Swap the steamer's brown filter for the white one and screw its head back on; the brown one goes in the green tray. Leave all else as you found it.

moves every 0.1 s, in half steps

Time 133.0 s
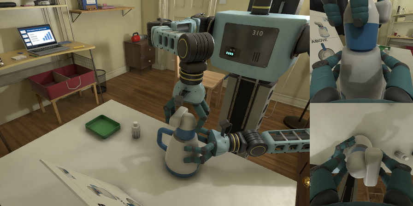C532 R524586361499600500412499547080t519453631i519550631m481549631r481454631e505537435 L526608360400500500500501600070t519542631i519456631m481444631r481556631e657595364

Rt499493501i500504500m500504500r500493500
Ri500498500
hold
R502494502t500501500
R502476502
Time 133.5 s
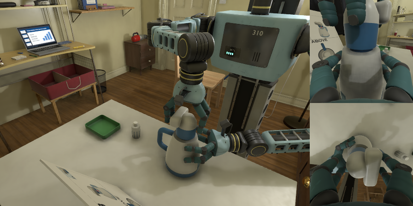C532 R524586361499600500412499547085t518450632i519551631m481550631r481450631e505537435 L527608360400500500500501600070t519542631i519456631m481444631r481556631e657595364

R502456502500504500500
R502440502500518500500
R502438502500542500500
R502454502500580500500
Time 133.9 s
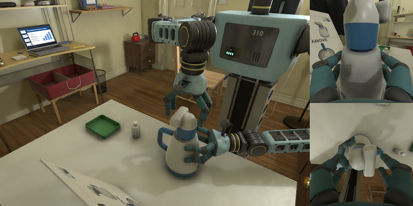C532 R524578361499600500416499554084t518450631i519551631m481550631r481450631e506533435 L527608360400500500500501600070t519542631i519456631m481444631r481556631e657595364

R502474502500614500500 Lm499541498r499463499
R502490502500636500500
R502496502498644500500
R502498502498646500500
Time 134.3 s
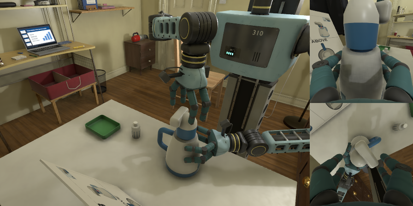C532 R524575361499600500468499595084t518450631i519551631m481550631r481450631e507531434 L527608360400500500500501600070t519542631i519456631m481444631r481556631e657595364

R502500502500648500500
R502500502500648500500
R502500502500648500500
R502498502500648500500
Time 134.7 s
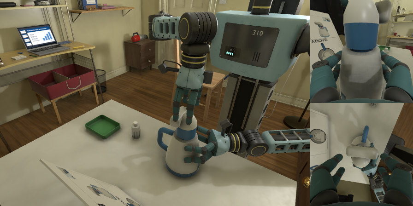C532 R524575361500600501548500588084t518450631i519551631m481550631r481450631e507531434 L527608360400500500500501600070t519542631i519457631m481444631r481556631e657595364

R502498502500648500500
R502498502500650500500
R504500503498648500500
R502500502498648500500
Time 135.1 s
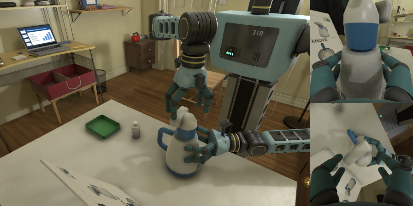C532 R524575361500600500597500524084t518450631i519551631m481550631r481450631e506531434 L527608360400500500500501600070t519542631i519457631m481444631r481556631e657595364

R502506502498640500500t500504500i500496500m500496500r500504500
R502526502500612500500
R502548502500578500500t500504500i500496500m500496500r500504500
R502562502500544502500t500504500i500496500m500496500r500504500
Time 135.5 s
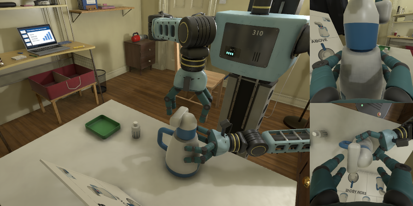C532 R524578361500600500591500458077t518454631i519548631m481547631r481453631e506532435 L527608360400500500500501600070t519542631i519456631m481444631r481556631e657595364

R502558502t500504500i500496500m500496500r500504500
R502540502t500505500i500496500m500496500r500504500
Rt500505500i500496500m500496500r500504500
Rt500499500i500496500m500496500r500499500
